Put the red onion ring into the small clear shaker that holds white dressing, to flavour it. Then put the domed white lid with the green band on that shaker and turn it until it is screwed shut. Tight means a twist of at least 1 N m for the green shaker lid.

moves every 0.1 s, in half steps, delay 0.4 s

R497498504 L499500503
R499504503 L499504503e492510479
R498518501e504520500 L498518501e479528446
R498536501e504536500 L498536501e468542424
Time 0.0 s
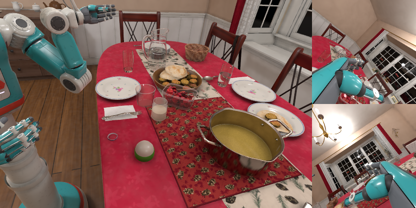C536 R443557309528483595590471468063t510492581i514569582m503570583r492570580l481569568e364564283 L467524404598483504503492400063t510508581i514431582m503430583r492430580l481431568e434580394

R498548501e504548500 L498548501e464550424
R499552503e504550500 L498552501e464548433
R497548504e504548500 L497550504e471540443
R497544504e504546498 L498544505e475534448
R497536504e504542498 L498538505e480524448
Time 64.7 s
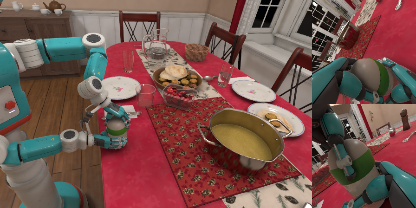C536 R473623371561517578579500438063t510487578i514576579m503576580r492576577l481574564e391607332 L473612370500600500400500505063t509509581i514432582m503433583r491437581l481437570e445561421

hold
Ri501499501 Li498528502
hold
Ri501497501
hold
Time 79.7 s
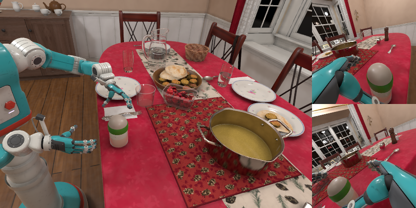C536 R454601347561517577579499438063t510483577i514578577m503578578r492579575l481577562e377601298 L470601382499568427403516516063t510519575i514420575m503419577r492419574l481423561e411593443

L494510510478486506500
hold
L497498499500500500500
hold
hold
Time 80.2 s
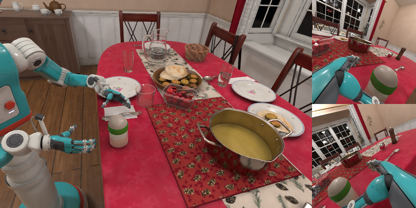C536 R454600347561517578579499438063t510483577i514578577m503578578r492579575l481577562e377601298 L469606389519528406402502481063t510519575i514420575m503419577r492419574l481423561e395605436

hold
hold
R497500499
R499500498
hold
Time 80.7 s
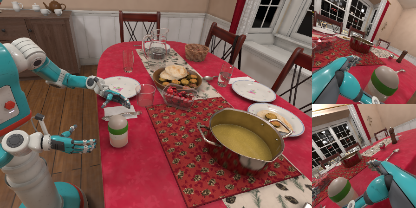C536 R454600347561517578579499438063t510483577i514578577m503578578r492579575l481577562e377601298 L469606389520526406402500479063t510519575i514420575m503419577r492419574l481423561e394605436

hold
hold
hold
hold
hold
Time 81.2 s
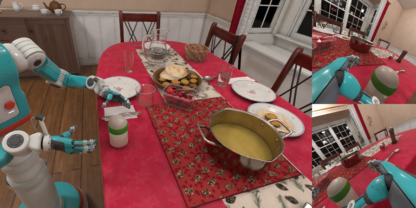C536 R454601347561517578579499438063t510483577i514578577m503578578r492579575l481577562e377601298 L469606389520526406402500479063t510519575i514420575m503419577r492419574l481423561e394605436

hold
hold
hold
hold
hold
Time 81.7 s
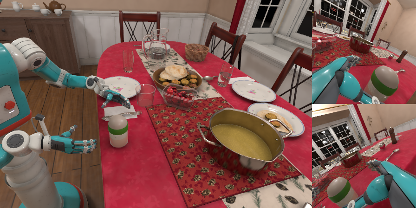C536 R454601347561517578579499438063t510483577i514578577m503578578r492579575l481577562e377601298 L469606389520526406402500479063t510519575i514420575m503419577r492419574l481423561e394605436

hold
hold
hold
hold
hold
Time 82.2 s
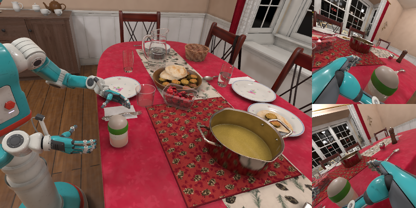C536 R454601347561517578579499438063t510483577i514578577m503578578r492579575l481577562e377601298 L469606389520526406402500479063t510519575i514420575m503419577r492419574l481423561e394605436

hold
hold
hold
hold
hold
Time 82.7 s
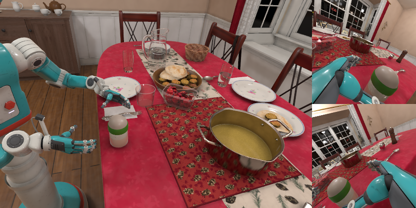C536 R454601347561517578579499438063t510483577i514578577m503578578r492579575l481577562e377601298 L469606389520526406402500479063t510519575i514420575m503419577r492419574l481423561e394605436

hold
hold
hold
hold
hold
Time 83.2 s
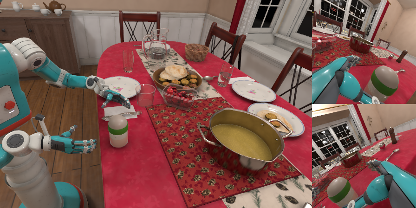C536 R454601347561517578579499438063t510483577i514578577m503578578r492579575l481577562e377601298 L469606389520526406402500479063t510519575i514420575m503419577r492419574l481423561e394605436

hold
hold
hold
hold
hold
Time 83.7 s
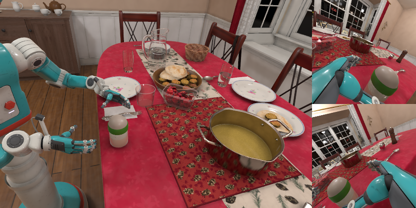C536 R454601347561517578579499438063t510483577i514578577m503578578r492579575l481577562e377601298 L469606389520526406402500479063t510519575i514420575m503419577r492419574l481423561e394605436

hold
hold
hold
hold
hold
